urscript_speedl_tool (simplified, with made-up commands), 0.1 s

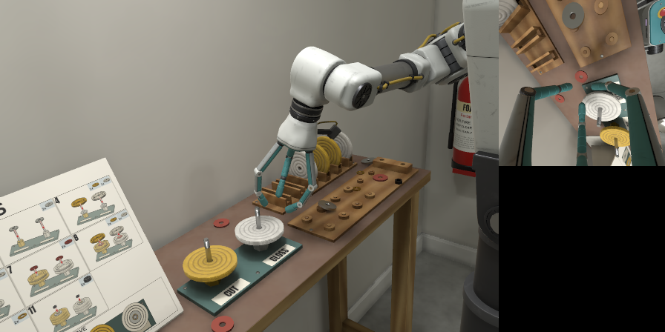R 15 440 823, -31 94 14, -17 9 -98, 45, tips 0 -29 200, 25 14 199, -25 15 199. Base. Camera 515, -4 39 92, 99 10 0

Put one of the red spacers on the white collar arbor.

speedl(in_tool([-0.020, -0.030, 0.126, -0.02, 0.74, 0.79]), a=5)
rq_move(189)
set_thumb([0.000, 0.000, 0.000])
set_index([0.000, 0.000, 0.000])
set_middle([0.000, 0.000, 0.000])
set_base([0.000, 0.000, 0.00])
